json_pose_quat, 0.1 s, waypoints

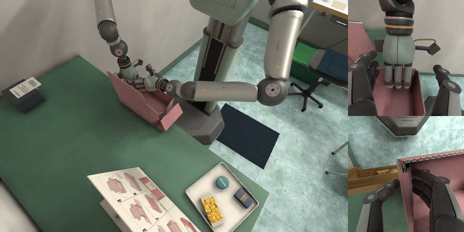R 450 -174 806, -1 24 -97, 0 97 24, 24, tips 0 -22 145, 23 20 146, 0 20 146, -23 20 146. L 434 -148 901, 0 -94 -34, -100 1 -1, 120, tips 0 70 145, 23 -68 147, 0 -68 147, -23 -68 147. Base. Camera 867 364 1577, -46 -30 -84, -63 78 7
{"right": {"position": [0.450, -0.174, 0.806], "rotation": [0.007, 0.001, -0.993, -0.121], "gripper": 0.024, "thumb": [0.000, -0.022, 0.145], "index": [0.023, 0.020, 0.146], "middle": [0.000, 0.020, 0.146], "ring": [-0.023, 0.020, 0.146]}, "left": {"position": [0.434, -0.148, 0.901], "rotation": [0.404, 0.575, -0.584, 0.406], "gripper": 0.120, "thumb": [0.000, 0.070, 0.145], "index": [0.023, -0.068, 0.147], "middle": [0.000, -0.068, 0.147], "ring": [-0.023, -0.068, 0.147]}, "base": [0.000, 0.000, 0.000]}

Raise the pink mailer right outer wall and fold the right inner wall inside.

{"right": {"position": [0.451, -0.176, 0.806], "gripper": 0.021, "index": [0.023, 0.016, 0.146], "middle": [0.000, 0.017, 0.146]}, "left": {"position": [0.434, -0.149, 0.900], "rotation": [0.405, 0.575, -0.584, 0.406], "gripper": 0.119, "index": [0.023, -0.069, 0.147], "ring": [-0.023, -0.069, 0.147]}, "base": [0.000, 0.000, 0.001]}
